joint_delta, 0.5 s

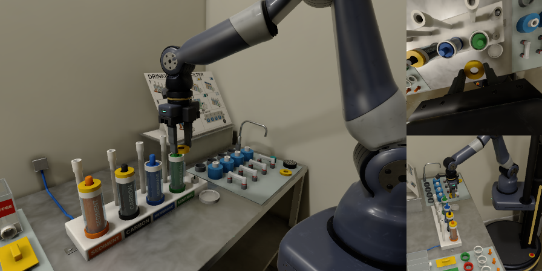R joints -33 31 80 0 70 14, 446 255 201, 0 -1 -100, 34 -94 0, 44. Torso joints 453. Base. Camera -82 498 418, 82 -49 -31, -51 -86 1

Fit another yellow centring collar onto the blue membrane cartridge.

R451596341499561572491 B500500500
